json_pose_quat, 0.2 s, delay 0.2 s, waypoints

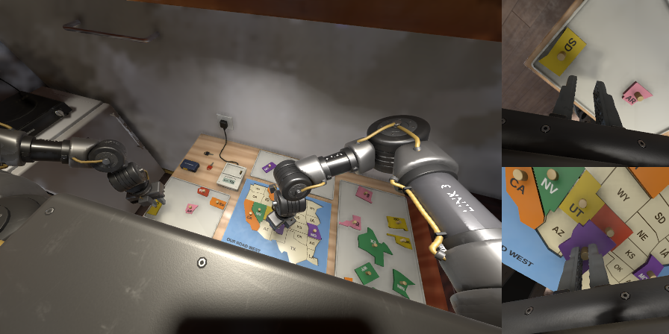R 321 -35 78, 0 0 -100, 78 -62 1, 10. L 265 453 78, 0 0 -100, 50 -87 0, 24. Base. Camera 117 20 727, 54 15 -83, 27 -96 0
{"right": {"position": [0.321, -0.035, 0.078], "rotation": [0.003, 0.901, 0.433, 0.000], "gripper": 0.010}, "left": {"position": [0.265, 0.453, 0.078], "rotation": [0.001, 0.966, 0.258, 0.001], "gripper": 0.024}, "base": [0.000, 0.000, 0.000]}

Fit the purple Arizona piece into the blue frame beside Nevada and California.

{"right": {"position": [0.299, 0.003, 0.060], "rotation": [0.002, 0.901, 0.434, 0.000], "gripper": 0.000}, "left": {"position": [0.258, 0.497, 0.058], "rotation": [-0.002, 0.973, 0.230, -0.001]}, "base": [0.000, 0.000, -0.001]}
